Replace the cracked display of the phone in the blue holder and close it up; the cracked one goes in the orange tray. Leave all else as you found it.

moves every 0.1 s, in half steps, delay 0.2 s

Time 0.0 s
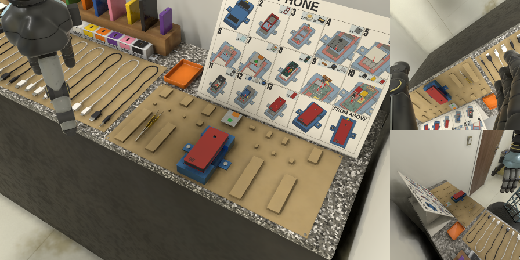C546 R440611385501600500463500593152t500408676i530590678m500590678r470590678e379471317

hold
Ri500503499r500503499
Ri500513494r500513494
Ri500520490r500520490
Ri500528483r500528483
Ri500522485r500522485
Ri500512491r500512491
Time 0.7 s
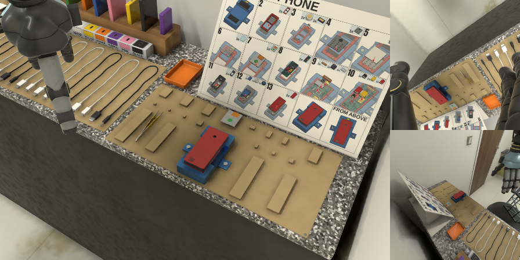C546 R440611385501600500463500593152t500408676i530610668m500590678r470610668e379471317

Ri500506495r500506495
Ri500503497r500503497
hold
R508506498500496500500t500504500i500502498m500497500r500502498
R521518498500490500500t500507500m500493500
R534528497500486500500t500510500m500490500
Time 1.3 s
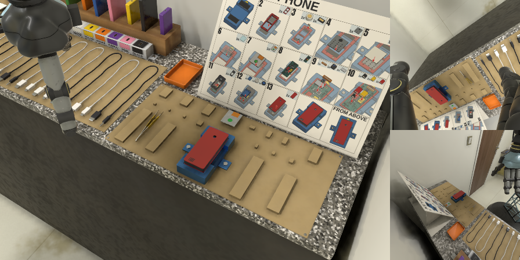C546 R440611385501600500462500593152t500407676i530622660m500590678r470622660e379471317

R539532496500484500500t500510500m500490500
R539534496500482500500t500510499m500490499
R541534494500482500500t500508499m500490499
R542534495500482500500t500507500m500489500
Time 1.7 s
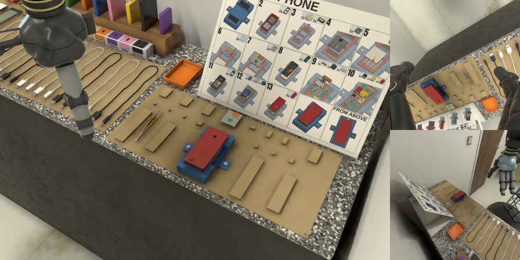C546 R447617384500600500453500588135t500419676i530622660m500578679r470622660e388476318

R542534495501482498500t500506500m500489500
R541532497501482498500t500507500m500489500
R539534496500482500500t500507500m500489500
R541534494500482500500t500508500m500489500
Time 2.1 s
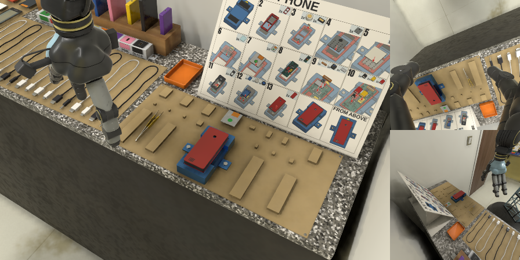C546 R457625383500600500441500581114t500427676i530622660m500564678r470622660e397482318

R541534494501482498500t500508499m500489500
R539532496501482498500t500509499m500488497
R539534496500482500500t500509500m500488492
R541534497500482500500t500509500m500488487
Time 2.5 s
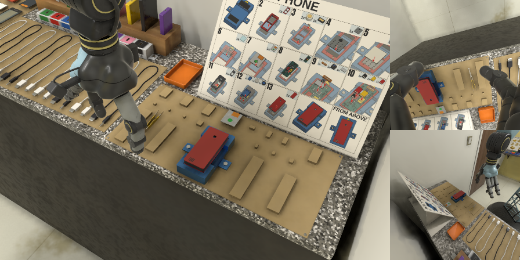C546 R465632382500600500430500572092t500436676i530622660m500551678r470622660e406489317

R542534495501482498500t500510500m500492488
R541534494501482498500t500509500
R539534496501482498500t500510496m500497494
R538532494500482500500t500510491
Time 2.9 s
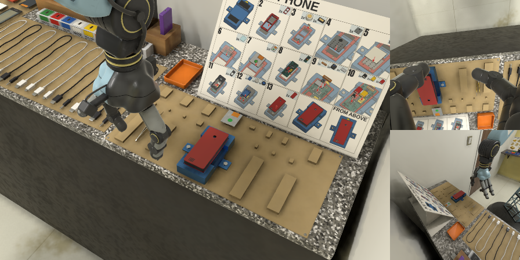C546 R474639381500600500421500562067t500446676i530622660m500537664r470622660e414497317

R534528497500484500500t500511486
R524520497t500510488m500499499
R510508500499496497500t500509497i500501499m500492497r500501499
Rt500497502i500503497m500501500r500503497
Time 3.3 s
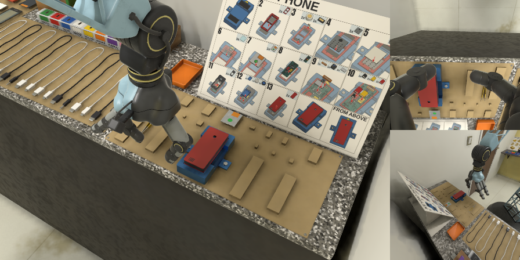C546 R482646380499600500414499552051t500459666i530622660m500534660r470622660e421503316

Rt500499498m500502501
Rt500499495i500505496r500505496
B505500500
Ri500503497r500503497 B518500500
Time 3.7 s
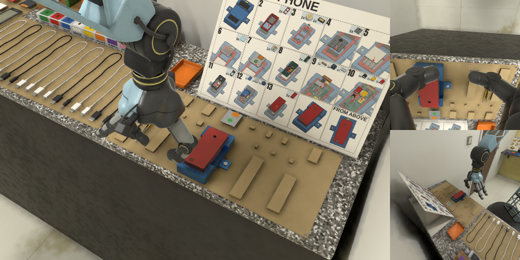C546 R482646380500600500414500551047t500463662i530621660m500533660r470621660e420503316

Rt500500499 B534500500
B546500500
B549500500
B545500500
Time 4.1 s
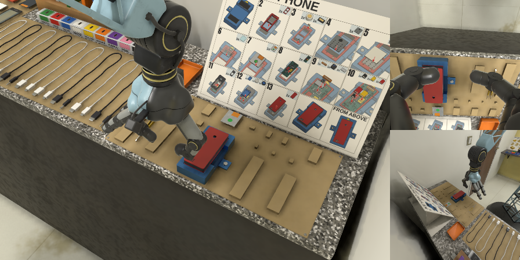C546 R491646384501600500414501551047t500463658i530625657m500534660r470625657e432503321

B534500500
B518500500
hold
hold
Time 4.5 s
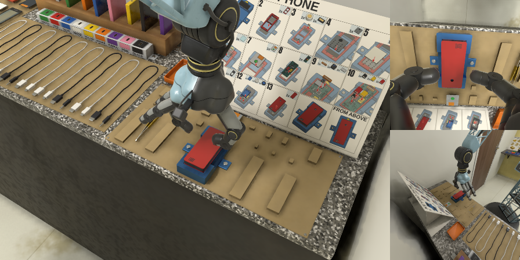C546 R507647390500600500414500551047t500463658i530625657m500534660r470625657e445503327

hold
hold
hold
hold
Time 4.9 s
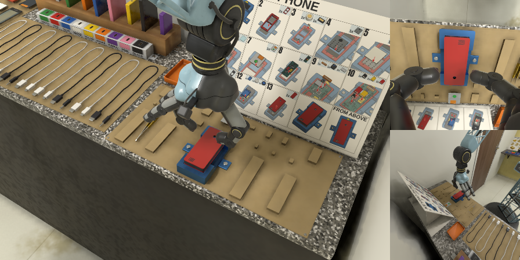C546 R507646390500600500414500551047t500464658i530625657m500534660r470625657e445503327

hold
R501516503502500501500t500499502m500502502
R501530506502500504500t500497504m500504505
R503544509504502505500t500497504
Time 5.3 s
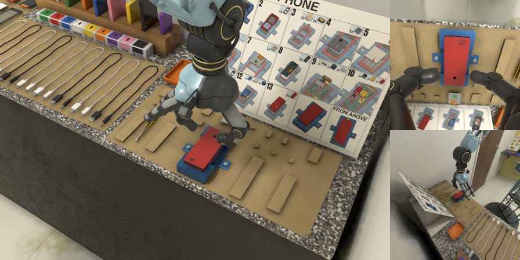C546 R507646391500600500414500551047t500463658i530625657m500534660r470625657e446504327

R504548512504502505500
R502544508
R499536504502500501500
R499526502
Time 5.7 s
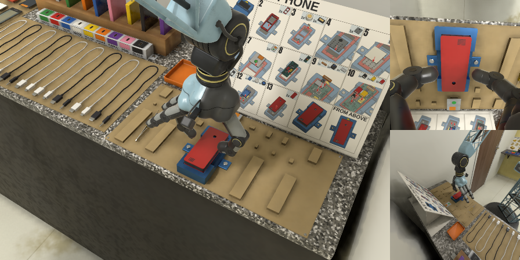C546 R508655392497600502414497552054t500461662i530625657m500538665r470625657e450510327

R500522500t500500501
hold
R501504498
hold
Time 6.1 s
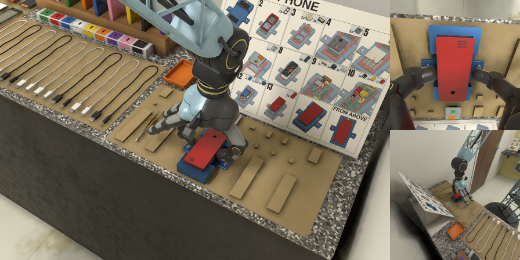C546 R508661393496600502414496552054t500461663i530625657m500538665r470625657e453514328

Rt500499500
Rt500500497m500498497
Rt500504495m500495495
Rm500495496
Rt500502499m500495498
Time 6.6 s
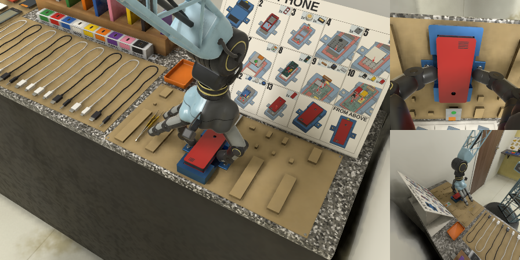C546 R508662393497600502414496551052t500461661i530625657m500537663r470625657e453514328

Rt500498503m500499500
Rt500504502i500496503m500491497r500496503
Rt500512499i500493506m500482493r500493506
Rt500517495i500493506m500476489r500493506
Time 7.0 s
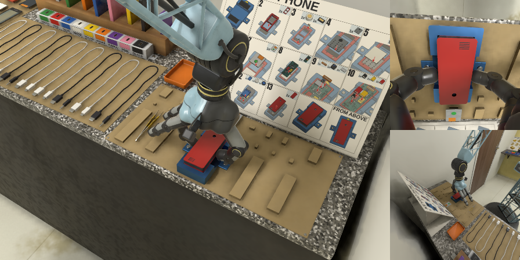C546 R508662393496600502414496551048t500462660i530625657m500534661r470625657e453514328

R500500500i500492506m500478490r500492506
Rt500517490i500492506m500476489r500492506
Ri500492506r500492506
Ri500492505r500492505
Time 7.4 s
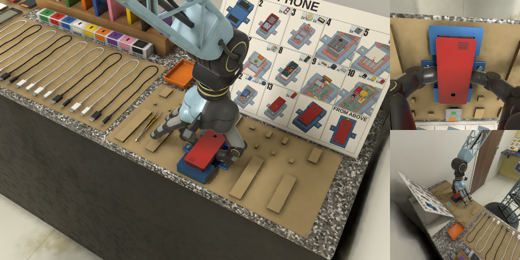C546 R508662393497600502414496551043t500464661i530616664m500531659r470616664e453514328

R500500500i500492505r500492505
Ri500492505r500492505
Ri500492505r500492505
Ri500492504r500492504
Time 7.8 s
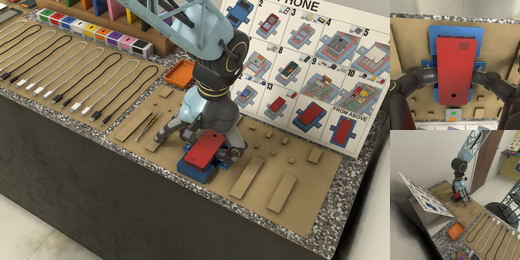C546 R508662393496600503414496551043t500465659i530606670m500531659r470606670e453514328

hold
Rt500512495i500498501m500481493r500498501
Rt500504498i500503499m500493498r500503499
Rt500499500m500499500
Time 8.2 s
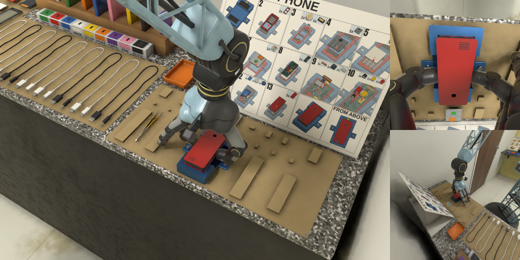C546 R508662393496600503414496551043t500465658i530597675m500531659r470597675e453514328

Rm500501500
hold
Rt500499500
Rt500497501m500502501
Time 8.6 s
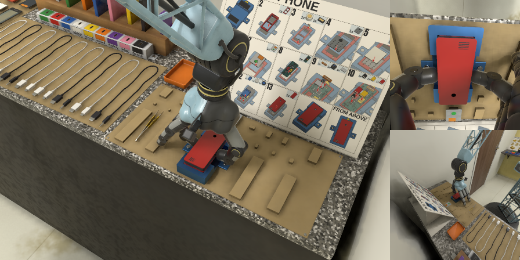C546 R508662393496600503414496551047t500463659i530601674m500533660r470601674e453514328

Rt500496504i500508495m500505505r500508495
Ri500514491m500506506r500514491
Rt500499502i500518487m500503504r500518487
Ri500515489m500500501r500515489
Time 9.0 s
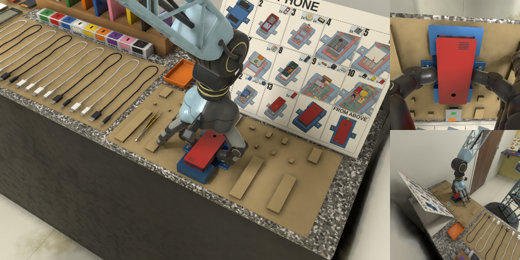C546 R508662393496600502414496551053t500460661i530604672m500537663r470604672e453514328

R500498500t500501500i500511492r500511492
R500496500t500501499i500506495r500506495
R500490500t500499500
R498484499i500502498r500502498
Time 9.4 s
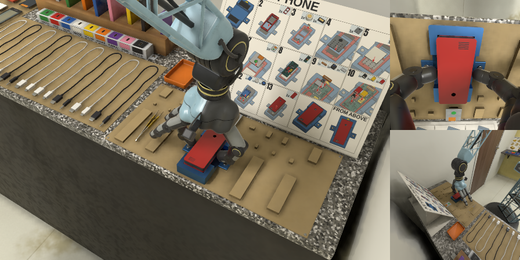C546 R508661393497600502414496551055t500461662i530622659m500539666r470622659e453514328

R498480496499500497500t500499501
R499480494t500500501
R498488496498500499500i500504496r500504496
hold
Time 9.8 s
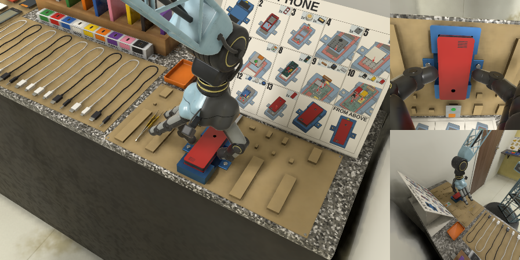C546 R508659393497600502414497552055t500460662i530622660m500538665r470622660e451512328

hold
Ri500504496r500504496
Rt500502497i500503497m500498497r500503497
R498500496499500497500t500503497m500499500
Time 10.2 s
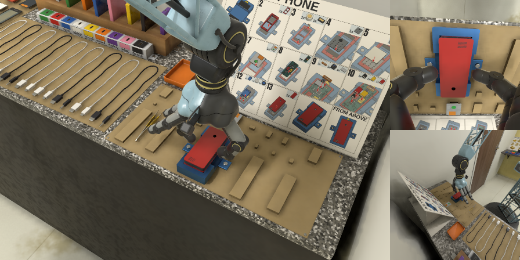C546 R507657392498600502414497552055t500460663i530622660m500538665r470622660e451510328

R496502492498500496500t500502499i500501499m500496499r500501499
R494502491t500499500i500503497m500499498r500504497
R496502492497500498500t500501498m500500499
R497502493t500501501i500502498m500498499r500502498
Rt500500499i500505496m500500498r500502498
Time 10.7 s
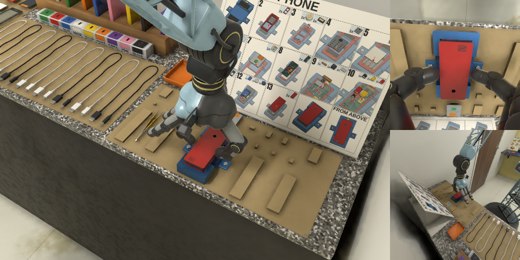C546 R507657391500600501414500552050t500462661i530620661m500535663r470622659e449509329

Rt500500501m500499500r500501499
Rt500501500i500502498m500498499r500496503
Rt500502498i500503497m500498498r500501500
Rt500504498m500496498
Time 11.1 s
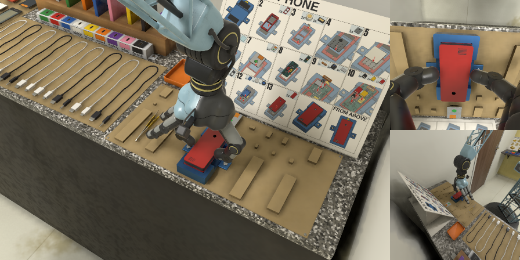C546 R507658390500600500414501552049t500462660i530622660m500535662r470624657e449509329

Rt500504498
Rm500495499
Rm500499500
Rt500503500
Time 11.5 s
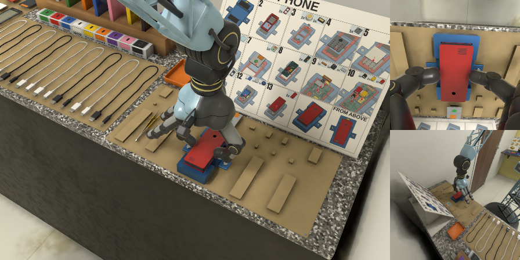C546 R506658390500600500414501552042t500466658i530620661m500532660r470624657e449509329

Rt500504499i500502498m500497499r500496503
Ri500499500r500494505
Ri500499501r500494505
Ri500499500r500495504
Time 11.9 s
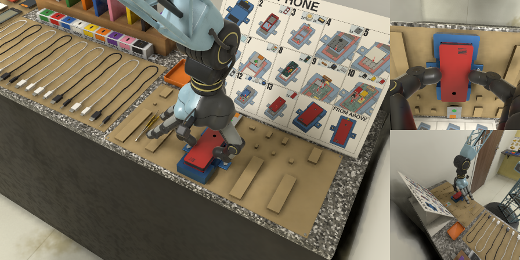C546 R506658390500600500414501552041t500467658i530620662m500531660r470622659e449509329

Ri500501499r500494504
Rr500494504
Ri500495503
hold
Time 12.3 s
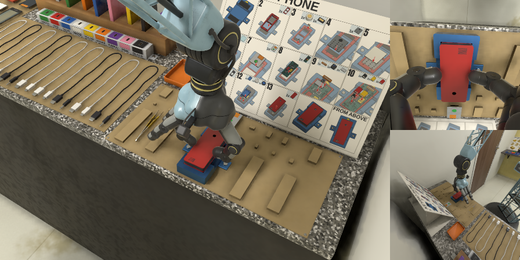C546 R506658390500600500414500552041t500467658i530617663m500531660r470615664e449509329

Ri500495503r500498502
R500498500i500498502r500498502
R500492500
R500486500
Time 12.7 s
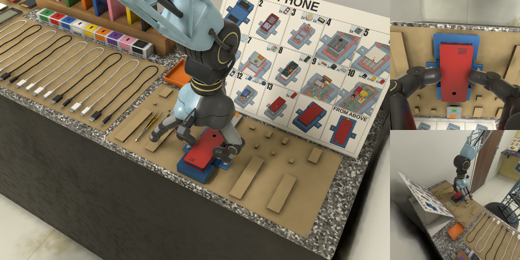C546 R506657390500600500414500552041t500467658i530612667m500531660r470612667e449509329

R500478500
R500474500
R500480500
hold
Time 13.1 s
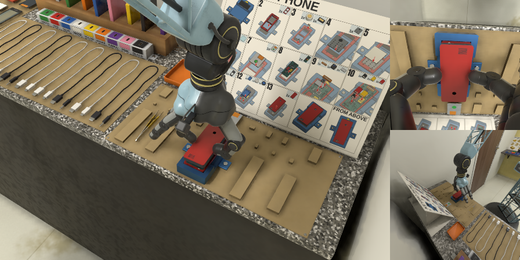C546 R507653390501600500414501551041t500467658i530611668m500531660r470611668e447506328

hold
hold
hold
R515500489
R533500477
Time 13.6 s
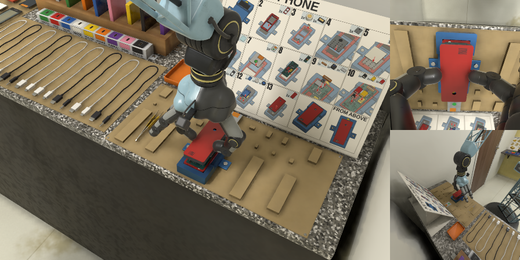C546 R506652390500600500414501552041t500467658i530611668m500531660r470611668e447506328

R555502463502502501500
R569500456
R577500448502500501500
R581502446
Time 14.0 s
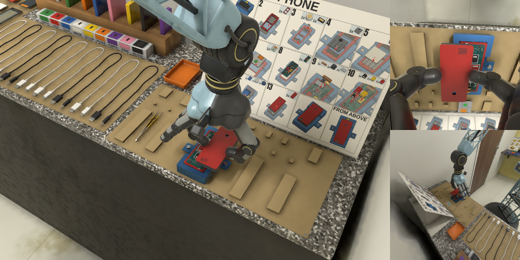C546 R517653383500600500415500552041t500467658i530611668m500532660r470611668e451510323

R583502443499500502500
R582502445499500502500
R580506448
R572514452500500500500
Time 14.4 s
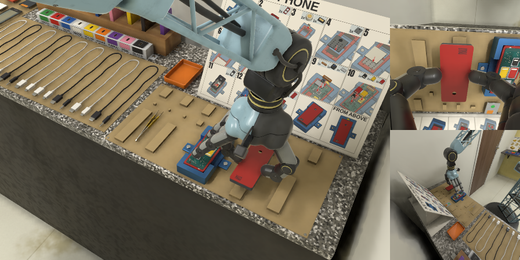C546 R534653372498600500414498552041t500467658i530611668m500532660r470611668e458519316

R546534468
R518550488
R503544499
R499526502
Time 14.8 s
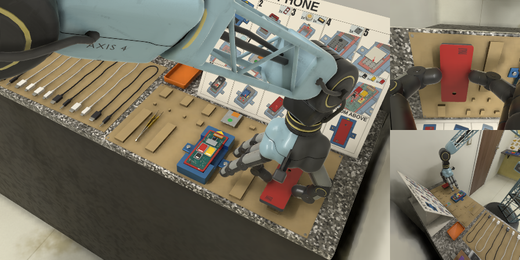C546 R545660365497600500414497552041t500467658i530611668m500532660r470611668e463528314

R498512499
hold
hold
Rt500502499i500501499m500497499
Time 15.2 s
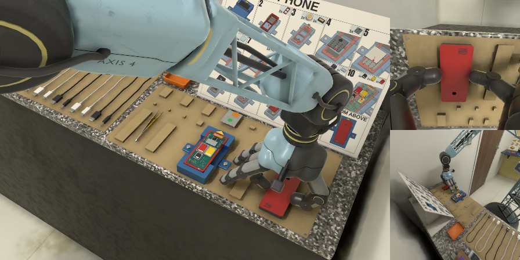C546 R545663365498600500415498552041t500467658i530611668m500532660r470611668e464530314

Rt500501500i500500499m500499500
Rt500499500i500500501m500501500
hold
Rt500498500
Rt500498500m500502500
Rt500497500m500503500
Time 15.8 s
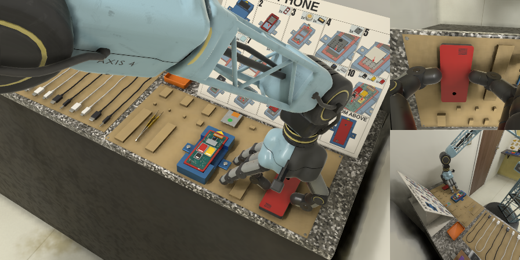C546 R545663365498600500415498552042t500467658i530611668m500532660r470611668e464530314

Rt500498500
Ri500504497m500501500r500504497
Ri500509493r500509494
Ri500511492m500499500r500511492
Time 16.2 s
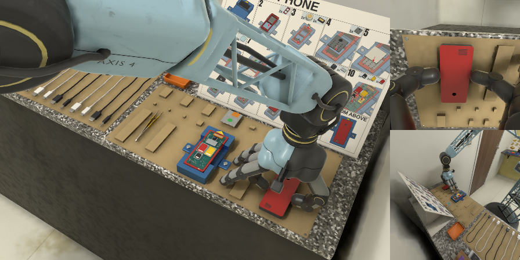C546 R545663365498600500415498552047t500464658i530611668m500535660r470611667e464530314

Ri500509493r500509493
Ri500506495
Ri500503497r500503497
hold
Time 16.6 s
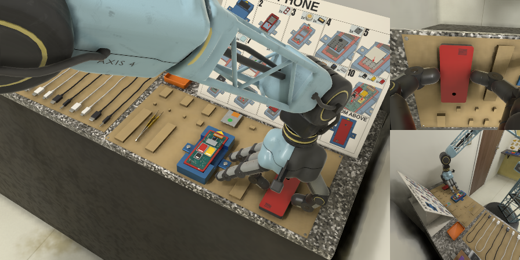C546 R545663365498600500414498552047t500464658i530623658m500534660r470623659e464530314

R500496500i500502498m500498500
R500480500501500498500t500504500m500495500
R495462504499500497500m500495500
R472458522501500496500t500503500m500495500
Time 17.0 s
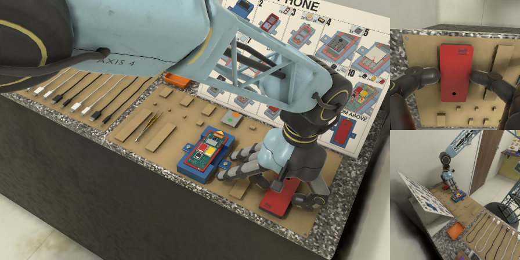C546 R545662365498600500414498552044t500464658i530621660m500532660r470621660e464529314

R446466543t500504500m500496500
R427482557t500503499m500497499
R420494564498500499500t500508497i500499500m500489495r500501499
R416500566t500502500i500503497m500499500r500504496
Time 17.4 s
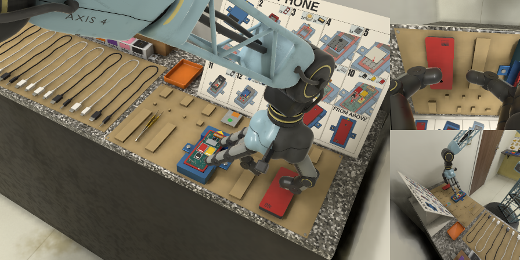C546 R535655372501600501414500552035t500469658i530622660m500527660r470621660e458519317

R415500568t500503499i500502498m500495499r500503497
R417500564t500499502i500505496m500505503r500505496
R425502560t500499501i500505496
R443506544
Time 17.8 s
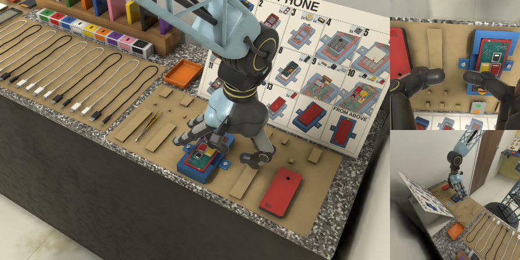C546 R517655387502600500414501552026t500472657i530620661m500522659r470621661e452511326

R465510527i500503497
R485510511
hold
hold
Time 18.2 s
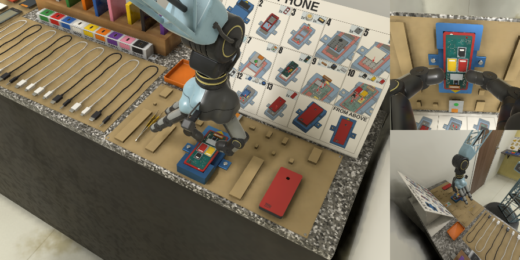C546 R509656393501600500414501552031t500472658i530624658m500526660r470625657e449509330

hold
R499508497
R498514499
R498514499
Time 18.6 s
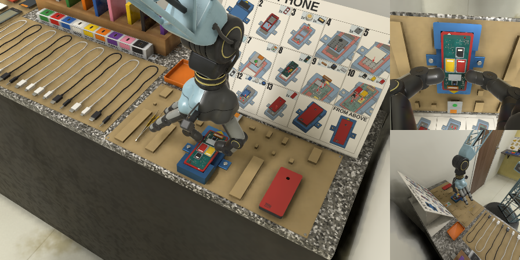C546 R509657393501600500414501552031t500471658i530624657m500526660r470625657e450510331

R500508500
R500504500
hold
hold
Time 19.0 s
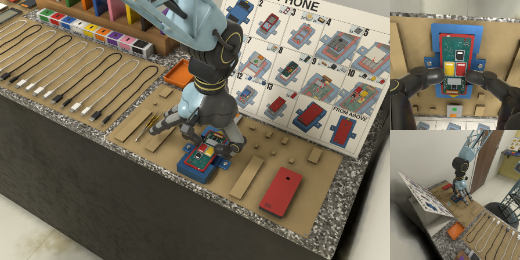C546 R508660393501600500414501552031t500471658i530624657m500526660r470625657e450511331

Rt500502500m500499500
Rt500505500m500496500
Rt500506500m500495500
Rt500499500m500499500
Rt500501498i500497502m500497498r500498502
Rt500501498i500493506r500495504
Rt500502499i500493506m500497499r500494505
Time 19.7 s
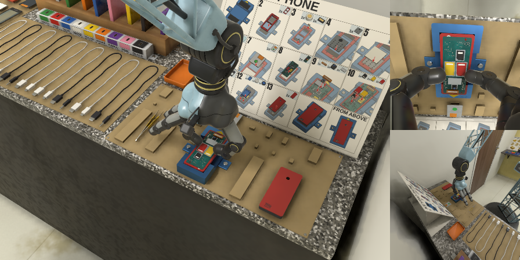C546 R508659393501600500414501552029t500473658i530624658m500525660r470625657e450511331

Ri500494505r500495504
Ri500493505r500493505
Ri500494504
Ri500495503r500494504
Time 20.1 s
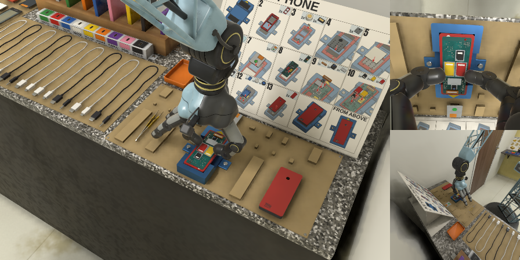C546 R508660393501600500414501552029t500473658i530616664m500525660r470618663e450511331

hold
R501498498r500497502
R501494498
R500486500
R500482500
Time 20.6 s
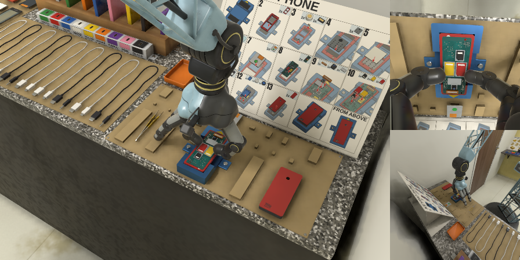C546 R508659393501600500414501552029t500473658i530611667m500525660r470612667e450511331

R500486500
hold
hold
R484500509
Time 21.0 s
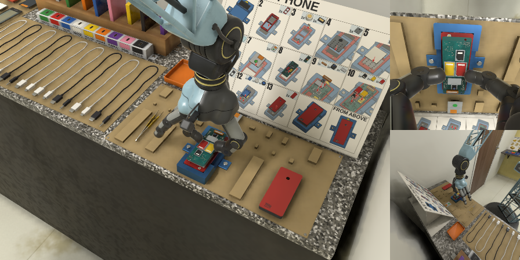C546 R509657393501600500414501552029t500473658i530610667m500525660r470611667e449510330

R467500516
R450500526
R442502531
R437502535
